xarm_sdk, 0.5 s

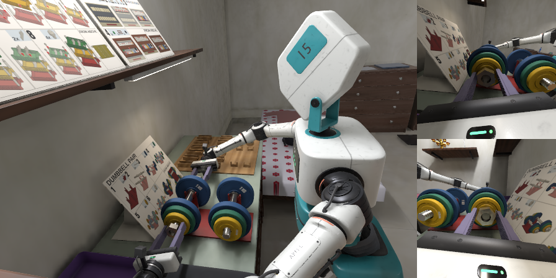R 546 -91 101, -1 100 0, 99 1 -17, 57. L 544 190 100, 4 -100 -9, -96 -6 28, 56. Base. Camera 220 764 695, 26 -88 -40, -97 -24 -10
right.set_servo_cartesian([545.9, -91.3, 100.7, -89.2, -80.2, -0.1])
right.set_gripper_position(378)
left.set_servo_cartesian([544.5, 190.4, 100.4, 108.2, -72.8, -15.4])
left.set_gripper_position(375)
base.move(0.0, 0.0, 0.0)

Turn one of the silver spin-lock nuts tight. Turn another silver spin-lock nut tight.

right.set_servo_cartesian([546.0, -89.8, 100.0, 90.0, -57.9, -179.2])
right.set_gripper_position(232)
left.set_servo_cartesian([543.8, 188.3, 99.8, 255.1, -69.3, -164.1])
left.set_gripper_position(229)
base.move(-0.1, 0.0, 0.0)
